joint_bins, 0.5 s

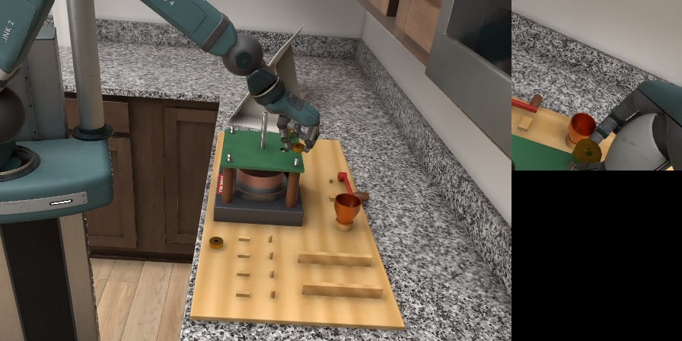R joints -78 19 107 14 25, 158 579 1119, -23 15 -96, 53 85 0, 12, tips 15 28 124, 15 65 126, 7 45 62. Torso joints 700. Base. Camera 980 180 1556, -82 31 -49, 31 95 8

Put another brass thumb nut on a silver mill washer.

128 132 129 122 128 0 128 128 128 128 128 128 128 128 128 128 128 128 128
